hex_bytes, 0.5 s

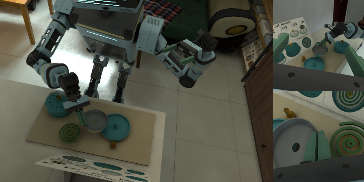R -119 962 550, 39 65 -65, -85 -1 -52, 2. L 263 684 766, -86 8 -51, -48 24 84, 110. Base. Camera 1067, 11 78 62, 99 -14 0

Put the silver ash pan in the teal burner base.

83A43BA1A83980F7D0FFF800800800800800800000800800800
